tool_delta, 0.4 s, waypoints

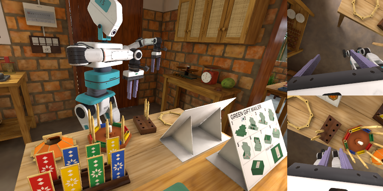R -56 322 841, -5 100 4, -68 0 -73, 34. L 124 238 1358, 0 100 0, -44 0 -90, 128. Base. Camera 538, 2 35 94, 100 -6 0

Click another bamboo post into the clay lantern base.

R560403509500507489500 L500500500500500500500 B500500500
